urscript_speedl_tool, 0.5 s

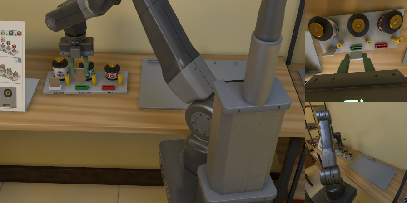R -243 881 1277, 0 100 -1, 100 0 2, 35. Base. Camera 975, 1 62 78, 100 -1 0

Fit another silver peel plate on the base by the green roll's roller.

speedl(in_tool([-0.001, 0.000, 0.007, 0.00, 0.00, 0.00]), a=5)
rq_move(255)
set_base([0.000, 0.000, 0.000])
